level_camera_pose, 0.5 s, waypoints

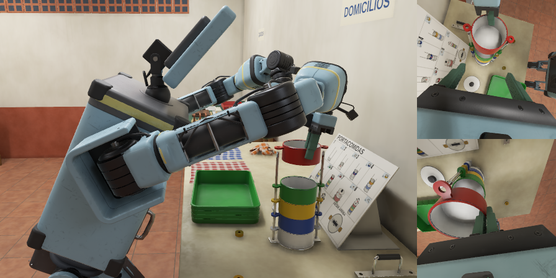R 280 275 882, -21 98 -5, 12 -2 -99, 4. L 256 208 1060, 4 85 -53, -100 0 -7, 90. Base. Camera 580, 0 25 97, 100 0 0
R570569470479598495512498401004 L564552515504585447400500493090 B500500500

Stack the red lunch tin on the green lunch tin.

R570570470479598496512499401000
